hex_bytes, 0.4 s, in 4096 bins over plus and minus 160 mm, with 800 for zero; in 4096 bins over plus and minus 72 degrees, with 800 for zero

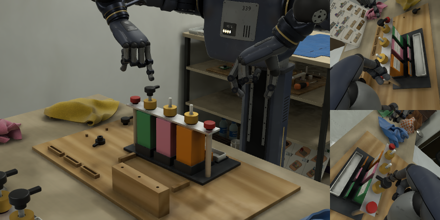R -72 348 1217, 0 100 0, 67 0 -75, 71, tips 15 -12 123, 16 103 125, 6 44 75, -10 40 66, -21 39 60. L 202 344 1037, 0 100 0, 95 0 -31, 42, tips 15 -18 124, 24 -75 125, 6 -75 125, -10 -40 66, -21 -39 60. Base. Camera 1371, 0 35 94, 100 0 0

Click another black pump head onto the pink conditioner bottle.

73363886E7DD7137B88658018E580C7F574E80C8008008008008008008008008008008008008008008008F1800800800800800800800800800800800800800800800800800800
